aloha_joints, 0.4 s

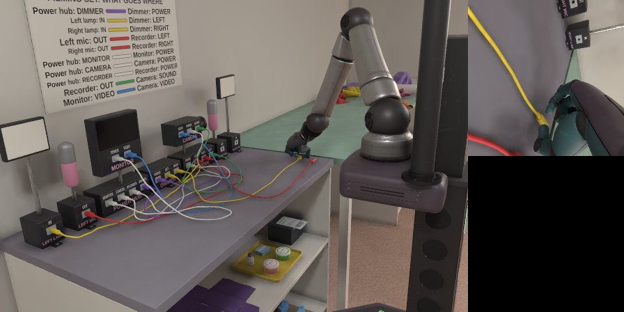R joints 51 43 19 122 16 -34 -72, 452 -291 10, 0 -57 -82, 100 0 0, 9, tips 18 30 107, 18 64 108, 6 44 74, -10 40 66, -21 39 60. Torso joints 622. Base. Camera -189 1163 519, 53 -80 -30, -84 -54 -5
[0.886, 0.743, 0.335, 2.126, 0.282, -0.589, -1.257, 0.09, 0.018, 0.030, 0.107, 0.018, 0.064, 0.108, 0.006, 0.044, 0.074, -0.010, 0.040, 0.066, -0.021, 0.039, 0.060, 0.622, 0.000, 0.000, 0.000]

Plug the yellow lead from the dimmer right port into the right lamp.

[0.883, 0.782, 0.332, 2.119, 0.267, -0.620, -1.250, 0.00, 0.018, 0.035, 0.107, 0.019, 0.055, 0.108, 0.006, 0.044, 0.074, -0.010, 0.040, 0.066, -0.021, 0.039, 0.060, 0.622, 0.000, 0.000, 0.000]
